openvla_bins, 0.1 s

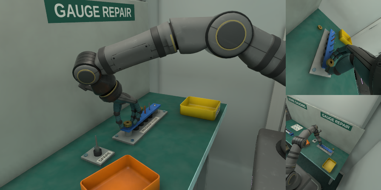R -47 84 612, 4 94 34, 79 -24 57, 30, tips 13 18 105, 20 61 105, 5 61 105. Base. Camera 1142, -3 -94 -35

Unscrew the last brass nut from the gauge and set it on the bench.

128 128 128 128 127 128 63 128 129 128 128 127 128 128 127 128 128 128 128
